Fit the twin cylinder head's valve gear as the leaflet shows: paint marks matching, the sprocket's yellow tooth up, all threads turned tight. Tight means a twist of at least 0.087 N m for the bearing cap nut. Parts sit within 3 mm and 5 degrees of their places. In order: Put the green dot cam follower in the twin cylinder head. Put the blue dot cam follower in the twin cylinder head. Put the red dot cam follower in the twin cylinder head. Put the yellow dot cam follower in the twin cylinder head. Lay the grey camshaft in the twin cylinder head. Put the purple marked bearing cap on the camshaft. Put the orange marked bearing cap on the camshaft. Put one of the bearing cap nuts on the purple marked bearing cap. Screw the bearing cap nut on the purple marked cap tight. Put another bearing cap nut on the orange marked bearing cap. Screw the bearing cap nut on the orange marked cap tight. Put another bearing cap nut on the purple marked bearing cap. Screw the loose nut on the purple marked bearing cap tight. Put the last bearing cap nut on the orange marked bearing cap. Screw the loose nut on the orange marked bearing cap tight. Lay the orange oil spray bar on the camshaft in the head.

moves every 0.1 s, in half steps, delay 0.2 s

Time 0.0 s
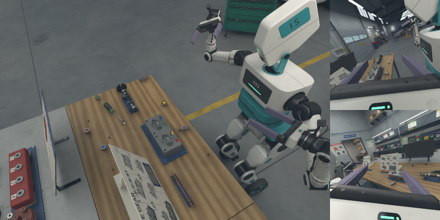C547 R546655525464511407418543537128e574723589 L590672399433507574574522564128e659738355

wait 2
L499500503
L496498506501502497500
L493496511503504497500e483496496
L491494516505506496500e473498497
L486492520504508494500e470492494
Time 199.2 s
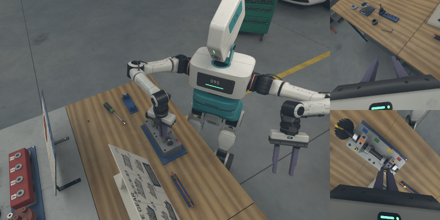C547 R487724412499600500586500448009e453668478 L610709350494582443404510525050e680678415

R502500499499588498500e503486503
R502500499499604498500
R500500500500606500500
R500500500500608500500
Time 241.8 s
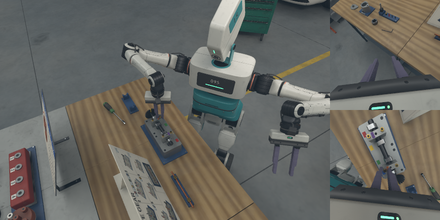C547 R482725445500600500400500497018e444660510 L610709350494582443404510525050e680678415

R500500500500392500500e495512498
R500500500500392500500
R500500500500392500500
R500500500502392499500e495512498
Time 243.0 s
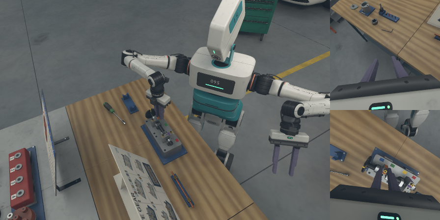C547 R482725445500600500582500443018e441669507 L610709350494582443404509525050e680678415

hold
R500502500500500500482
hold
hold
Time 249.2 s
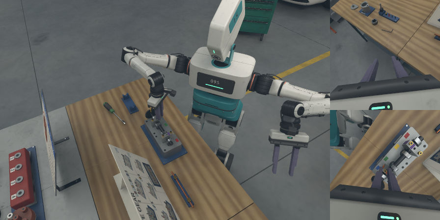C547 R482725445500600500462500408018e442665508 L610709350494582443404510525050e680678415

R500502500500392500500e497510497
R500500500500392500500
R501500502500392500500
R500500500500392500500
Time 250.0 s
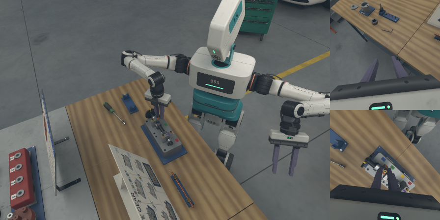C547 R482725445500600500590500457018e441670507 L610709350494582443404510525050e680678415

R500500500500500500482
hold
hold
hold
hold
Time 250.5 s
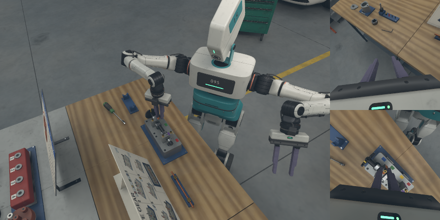C547 R482725445500600500591500458010e441670507 L610709350494582443404509525050e680678415

hold
R498500501500526500500
R498500501500570500500
R498502501500600500500
R498502501500608500500e504486505
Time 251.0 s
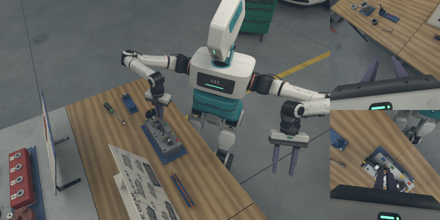C547 R482725445500600500587500451009e441670507 L610709350494582443404509525050e680678415

R498502501502608499500
R498502501502610499500
R498502501501610502500e504484505
R498502501501608502500
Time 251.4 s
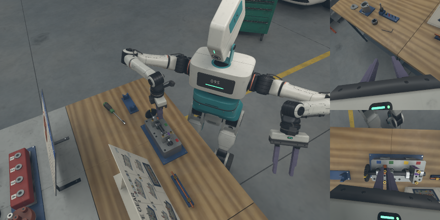C547 R482725445500600500527500404009e442667508 L610709350494582443404509525050e680678415

R499502503503608501500
R497502503502610499500e504486505
R499502503500610500500
R499502503501610502500
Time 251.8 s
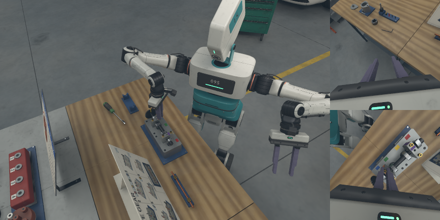C547 R482725445500600500446500416009e442665508 L610709350494582443404509525050e680678415

R499502503503608501500e507484502
R499502503502608499500
R500502504502610499500
R500502504502610499500e508482503
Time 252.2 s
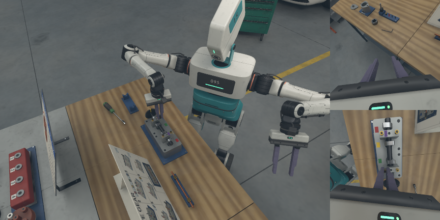C547 R482725445500600500401500483009e443661509 L610709350494582443404510525050e680678415

R500502504503608501500
R501502504503608501500
R501502504502610499500e508482503
R501502504502610499500
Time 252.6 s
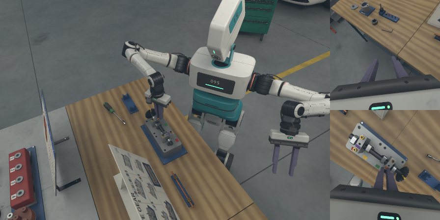C547 R482725445500600500422500562009e445658510 L610709350494582443404509525050e680678415

R501502502502608499500
R501502502502608499500e512478504
R501502502502608499500
R501502502502608499500
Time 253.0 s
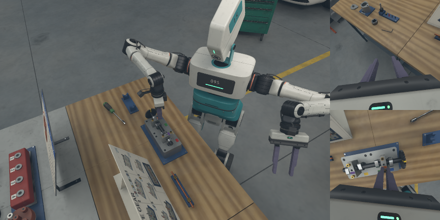C547 R482725445500600500494500600009e446655511 L610709350494582443404510525050e680678415

R501502502500584500500
R501502502500538500500
R500502500502508499500
hold
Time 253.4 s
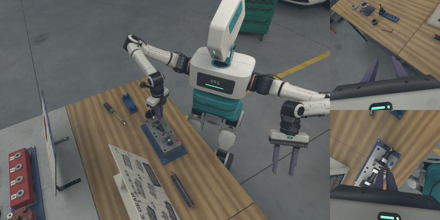C547 R482725445500600499565500576009e449651512 L610709350494582443404509525050e680678415

hold
R500502500500500500510
R500502500500500500509
hold
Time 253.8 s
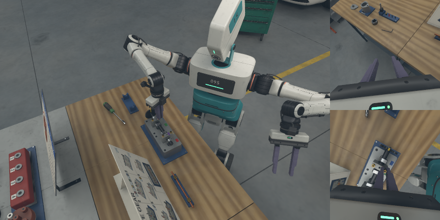C547 R482725445500600500568500573009e449650512 L610709350494582443404509525050e680678415

hold
hold
hold
R500502500500474500500
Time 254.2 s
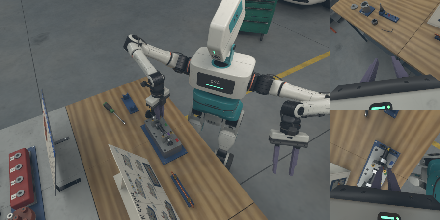C547 R482725445500600500568500573018e449650512 L610709350494582443404509525050e680678415

R500502500500428500500
R499502498500400500500e492516495
R501502497499392498500
R502502499500390500500
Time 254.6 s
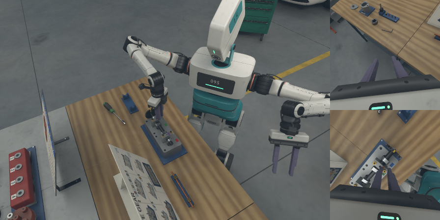C547 R482725445500600500538500592018e448652512 L610709350494582443404510525050e680678415

R500502500500392500500e492516497
R500502500500392500500
R500502500499392498500
R500502500499392498500e492516497
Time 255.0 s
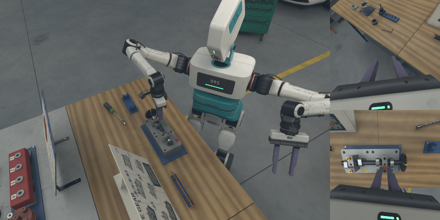C547 R482725445500600500457500590018e446656511 L610709350494582443404509525050e680678415

R500502500500392500500
R500502500500392500500
R499502498500392500500
R499502498500392500500e497510497
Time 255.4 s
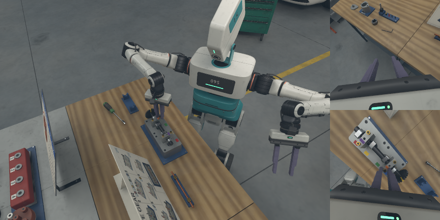C547 R482725445500600500404500529018e444659510 L610709350494582443404509525050e680678415

R500502500500392500500
R500502500500392500500
R498502501500392500500
R500502500502392499500e497508497
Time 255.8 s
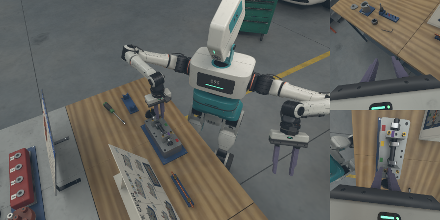C547 R482725445500600500415499448018e443662509 L610709350494582443404509525050e680678415

R500502500502392499500
R500502500500392500500
R500502500499392498500
R500502500500390500500e497510497
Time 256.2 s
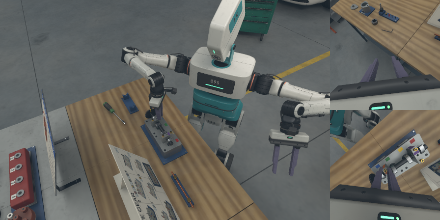C547 R482725445500600500481500402018e442665508 L610709350494582443404509525050e680678415

R500502500500390500500
R502502499500392500500
R499502498500392500500e499510496
R499502498500418500500
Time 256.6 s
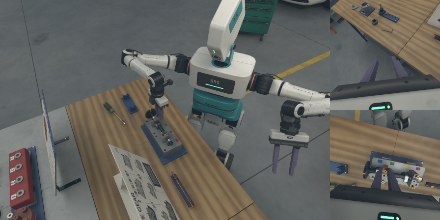C547 R482725445500600500561500421018e441668507 L610709350494582443404509525050e680678415

R499502498500462500482
hold
hold
R500502500
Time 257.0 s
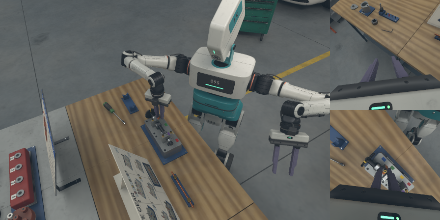C547 R482725445500600500591500458018e441670507 L610709350494582443404509525050e680678415

R498502501500500500500
hold
R498502501500526500500
R500502500500570500500
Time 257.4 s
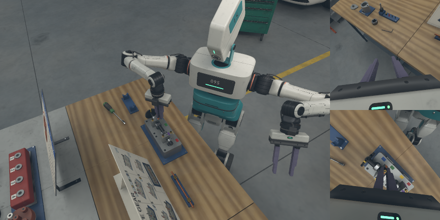C547 R482725445500600500591500458009e441670507 L610709350494582443404509525050e680678415

R498502501500600500500e504486505
R498502501500608500500
R498502501502608499500
R498502501502608499500e503486503
